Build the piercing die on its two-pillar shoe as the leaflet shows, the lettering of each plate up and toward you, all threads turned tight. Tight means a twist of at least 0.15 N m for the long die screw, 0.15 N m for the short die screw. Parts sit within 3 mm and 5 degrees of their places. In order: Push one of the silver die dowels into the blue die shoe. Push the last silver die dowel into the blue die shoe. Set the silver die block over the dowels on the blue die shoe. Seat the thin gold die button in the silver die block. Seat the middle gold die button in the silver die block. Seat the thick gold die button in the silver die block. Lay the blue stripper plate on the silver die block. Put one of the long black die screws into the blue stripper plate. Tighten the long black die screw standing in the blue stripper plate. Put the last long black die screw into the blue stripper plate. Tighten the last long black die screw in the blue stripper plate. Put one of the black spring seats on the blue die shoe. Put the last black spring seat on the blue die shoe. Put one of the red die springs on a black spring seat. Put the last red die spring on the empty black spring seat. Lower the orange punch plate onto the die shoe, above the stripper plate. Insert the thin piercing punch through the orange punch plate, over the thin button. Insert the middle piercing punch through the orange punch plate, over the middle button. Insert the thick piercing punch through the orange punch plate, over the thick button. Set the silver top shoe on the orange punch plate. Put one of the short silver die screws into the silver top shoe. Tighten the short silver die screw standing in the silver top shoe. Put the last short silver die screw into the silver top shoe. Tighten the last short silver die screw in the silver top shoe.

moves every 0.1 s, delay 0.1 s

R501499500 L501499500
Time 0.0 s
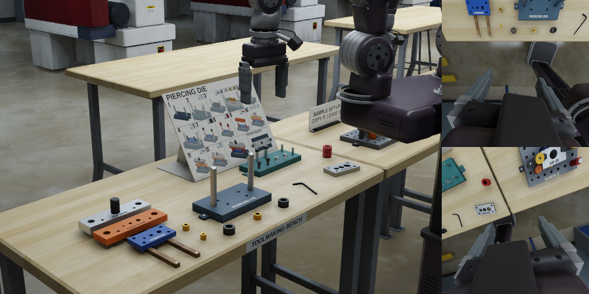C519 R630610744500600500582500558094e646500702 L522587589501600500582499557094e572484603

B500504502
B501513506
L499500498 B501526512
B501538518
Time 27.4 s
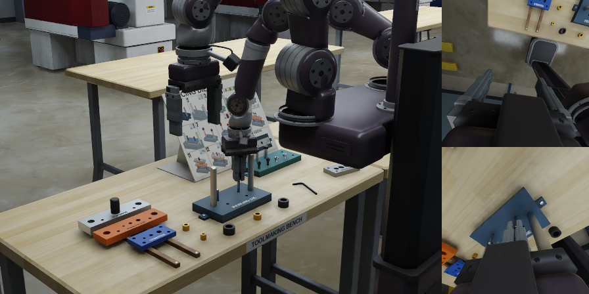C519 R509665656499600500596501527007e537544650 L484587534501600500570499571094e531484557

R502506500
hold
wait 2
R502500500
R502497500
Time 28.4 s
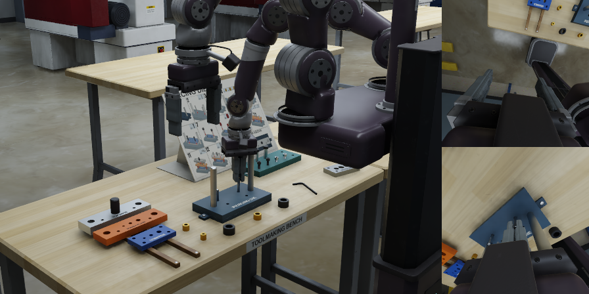C519 R509665656499600500596501527007e537544650 L484587534501600500570499571094e531485557

R501498500500500500510
R501499500
hold
hold
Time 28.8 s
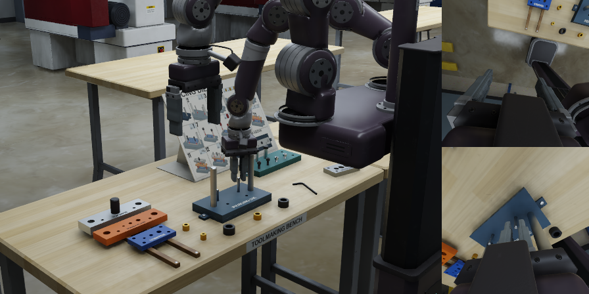C519 R509665656499600500596501527017e537544650 L484587534501600500570499572094e531484557

R502499500
R502496501
R501493501
R501492501500500499500
R501492500
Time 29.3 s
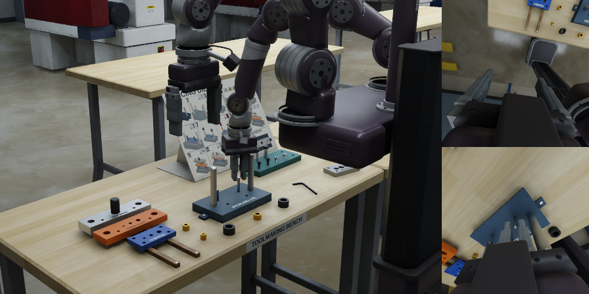C519 R509664657499600500596501527017e537543650 L484587534501600500570499571094e531484557

R501495500
hold
hold
R501499500500500500483
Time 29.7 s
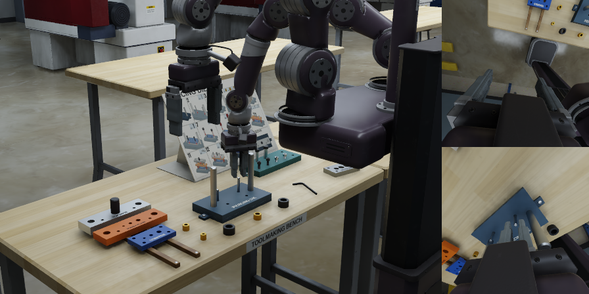C519 R509662657500600500596500527017e538542650 L484587534501600500570499571094e531484557

hold
hold
hold
R502502500
R502505500
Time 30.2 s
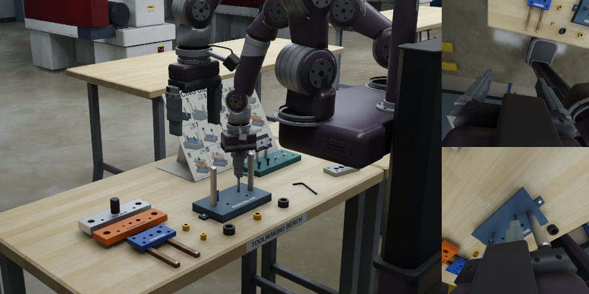C519 R509662657500600500596500527000e538542650 L484587534501600500570499571094e531484557

R502508500
R503508500
R505511500
R505513500
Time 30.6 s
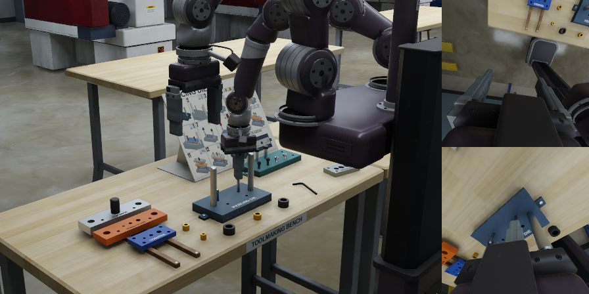C519 R509664656499600500596501527000e537543650 L484587533501600500570499571094e531484557

R504515500
R505516500
R505515500
hold
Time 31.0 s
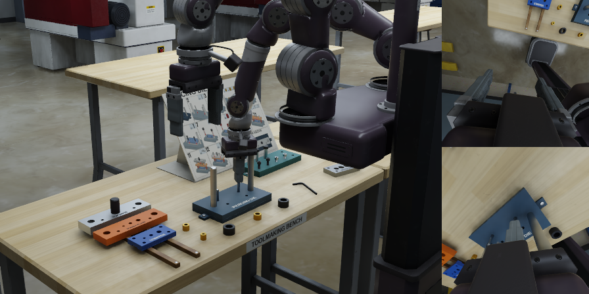C519 R509666656499600500596501527000e537545650 L484587533501600500570499571094e531484557

R505511500
R504506500
R503504501
hold
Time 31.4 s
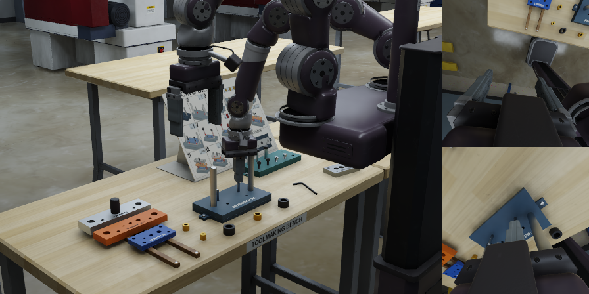C519 R509666656499600500596501527000e537545650 L484587533501600500570499571094e531485557

hold
R503504500
hold
R503502500
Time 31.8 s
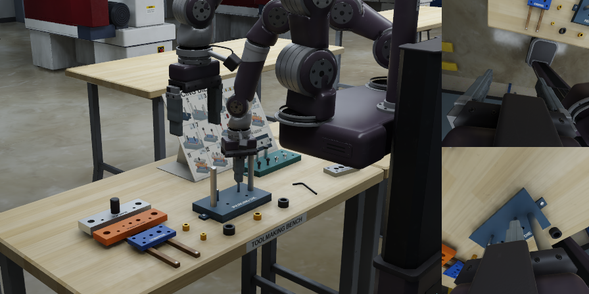C519 R509666656499600500596501527000e537545650 L484587533501600500570499571094e531484557

R502499500
R502493501
R501484501500501500500
R502474501500503500500
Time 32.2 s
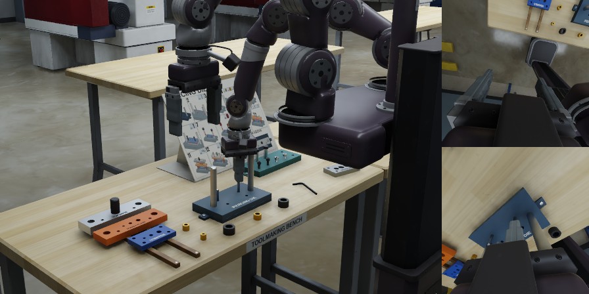C519 R509665657500600500596500527000e537544650 L484587534501600500570499571094e531485557

R504465501500505500500
R507458503500507500500
R511452507500510500500
R519453512500512499500
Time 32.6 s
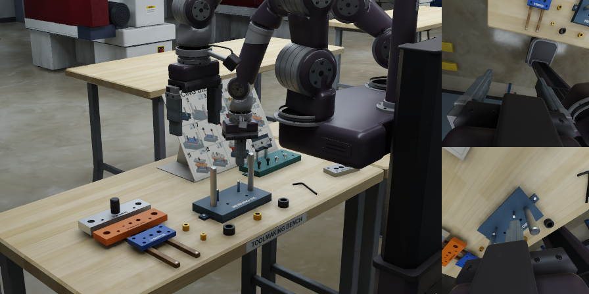C519 R510653657500600500598500522000e541532650 L484587534501600500570499571094e531484557

R527458517500513499500
R535468521500514499540
R541480525500515500540
R544492528500517500540
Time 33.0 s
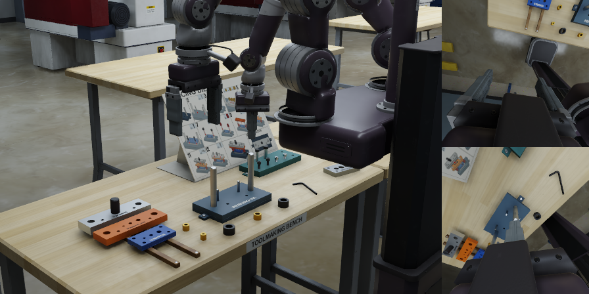C519 R521633664499600500600501502012e553516652 L484587534501600500570499571094e531484557

R545502529500517499538
R546510529500518499500
R545515528500518499500
R544518528500518499500
